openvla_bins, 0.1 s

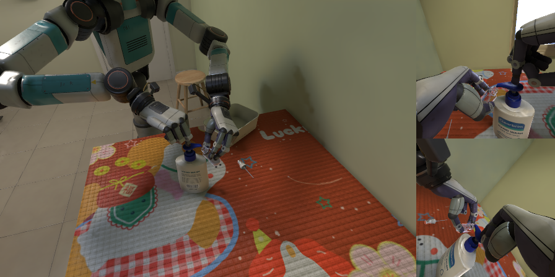R -58 14 590, 37 82 44, 78 -2 -63, 0, tips 21 45 80, 18 50 119, 6 37 87, -9 31 78, -19 32 71. L 6 40 625, -36 92 12, -53 -31 79, 21, tips 15 -29 121, 23 -65 123, 5 -66 122, -8 -29 64, -17 -31 56. Camera 1319, -6 -77 -64

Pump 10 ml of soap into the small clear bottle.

128 126 126 128 128 128 0 128 128 128 128 128 128 128 128 128 128 128 128 128 128 128 128 128 128 128 128 128 16 128 128 128 128 128 128 128 128 128 128 128 128 128 128 128
